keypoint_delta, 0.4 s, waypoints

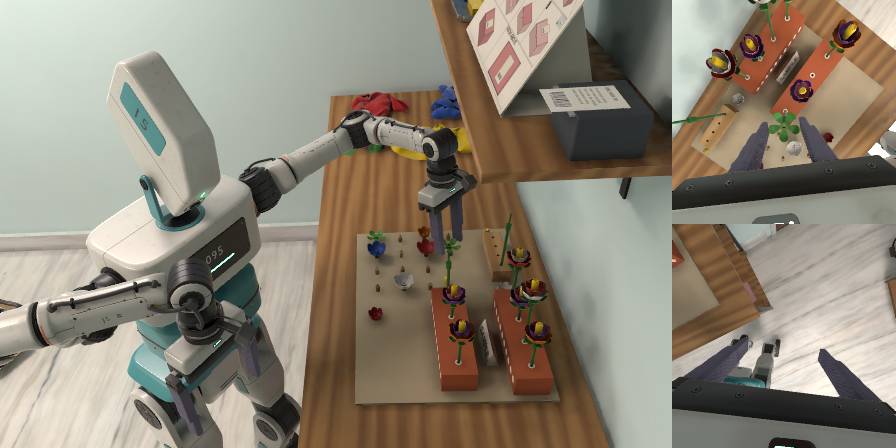R -250 824 607, 0 100 0, -59 0 -81, 128. L 200 919 1088, 10 99 -10, -73 0 -68, 56. Base. Camera 1164, -5 61 79, 100 8 0

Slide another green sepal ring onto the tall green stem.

R500500500 L499505500504499502498500495 B500500500
